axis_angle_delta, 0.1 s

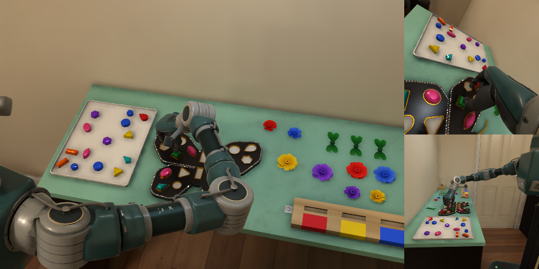R 567 -77 823, 2 3 -100, 23 97 3, 15, tips 15 25 125, 15 69 126, 7 43 72, -10 41 65, -21 39 59. Base. Camera -218 -618 1967, 57 31 -76, 44 -90 -4

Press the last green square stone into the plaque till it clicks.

position: -0.1 0.0 -1.2; rotation: 0.17 0.83 0.53 0.2; gripper: 1.6; thumb: 0.0 0.0 0.0; index: 0.0 0.1 0.0; middle: -0.1 0.1 0.2; ring: 0.0 -0.1 0.0; little: 0.0 0.0 0.0
base: 0.0 0.0 0.0
